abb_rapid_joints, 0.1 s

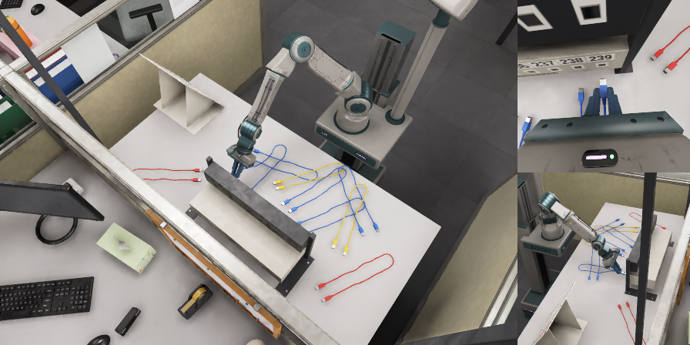R joints 60 42 44 106 -44 16 10, 619 -228 93, 53 0 -85, -1 -100 -1, 13. Torso joints 498. Base. Camera 1088 348 1431, -35 -33 -88, -63 77 -4
MoveAbsJ [60.1,41.5,44.0,106.3,-44.4,16.1,9.9], vmax, fine, tool0;
g_MoveTo 12.7;
Set_torso [497.8];
Set_base [0.0,0.0,0.0];

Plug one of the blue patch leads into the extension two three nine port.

MoveAbsJ [58.6,42.1,43.1,104.9,-44.5,16.2,10.3], vmax, fine, tool0;
g_MoveTo 0.0;
Set_base [-0.1,0.0,0.0];
